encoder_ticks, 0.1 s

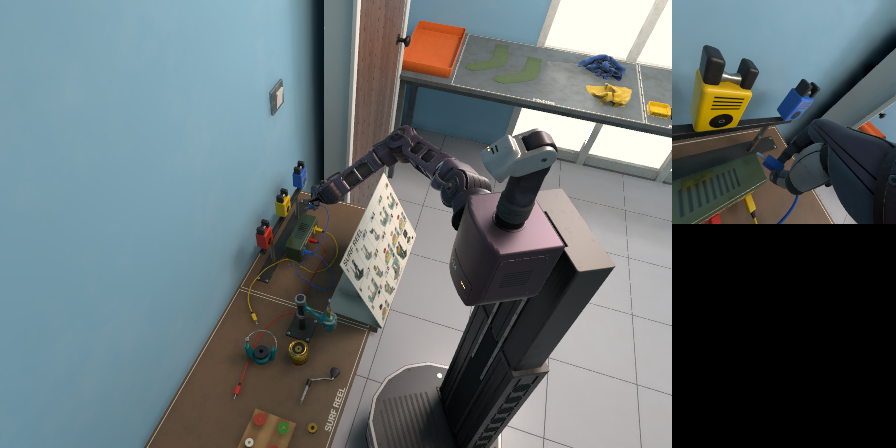R joints 28 76 -63 86 29 -64 124, 387 -556 164, 14 -7 -99, 7 -99 8, 2, tips 13 30 104, 13 50 105, 6 38 53, -8 36 47, -18 35 43. Torso joints 853. Base. Camera 534 603 1373, -13 -65 -74, -99 17 2
2370,2912,1332,3022,2382,1325,3454,2,13,30,104,13,50,105,6,38,53,-8,36,47,-18,35,43,853,0,0,2048

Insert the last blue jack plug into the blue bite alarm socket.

2364,2909,1349,2957,2430,1337,3483,0,14,38,102,15,41,102,6,38,53,-8,36,47,-18,35,43,853,0,0,2048
